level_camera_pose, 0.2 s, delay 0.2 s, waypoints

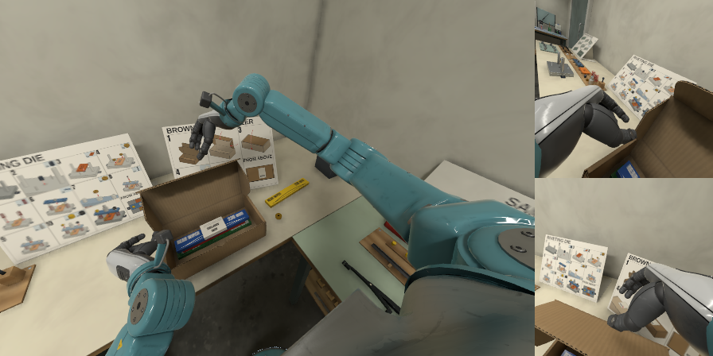R -194 271 420, -50 81 -31, -52 1 86, 45, tips 15 17 124, 21 77 126, 4 77 126. L -292 398 228, -17 47 87, 98 0 19, 8, tips 15 -30 125, 15 -63 126, 6 -43 75. Base. Head -31 42. Camera 569, 0 67 74, 100 0 0
R452568355450581469448501586045t500500500i500500500m500500500 L427600307483547587598500519008t500500500i500500500m500500500 B500500500 E500500

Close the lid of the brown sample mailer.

Rm500499500 L426602313483547587598500519000t500494500i501506500m500499499 B501500500
